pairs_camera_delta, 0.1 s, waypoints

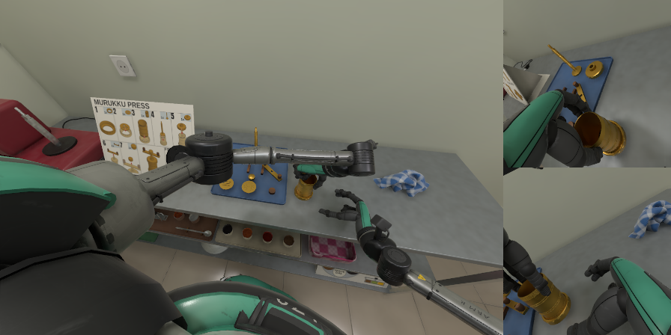R 266 116 559, -58 -16 80, 74 -52 43, 83, tips 15 -2 125, 24 96 125, 6 96 125, -10 40 66, -21 39 60. L 194 43 580, 2 66 75, 61 59 -53, 50, tips 15 -14 124, 24 -80 125, 6 -79 125, -10 -40 64, -21 -39 58. Base. Head 23 46. Camera 559, -3 -65 -76

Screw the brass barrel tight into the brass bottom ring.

R: position x=+0 y=+0 z=+0 rotation rx=+0.0 ry=+0.3 rz=-0.3 grip=+1 thumb thumb_x=+0 thumb_y=+0 thumb_z=+0 index index_x=-1 index_y=+0 index_z=+0 middle middle_x=+0 middle_y=+0 middle_z=+0 ring ring_x=+0 ring_y=+0 ring_z=-2 little little_x=+0 little_y=+0 little_z=+0 | L: position x=+0 y=+0 z=+0 rotation rx=-0.1 ry=+0.4 rz=+0.4 grip=-15 thumb thumb_x=+3 thumb_y=-30 thumb_z=-7 index index_x=-1 index_y=+17 index_z=-3 middle middle_x=+0 middle_y=+16 middle_z=-4 ring ring_x=+0 ring_y=+0 ring_z=-4 little little_x=+1 little_y=-1 little_z=-4 | base forward=+0 left=-1 turn_left=+0.0 | head pan=-0.3 tilt=-0.1
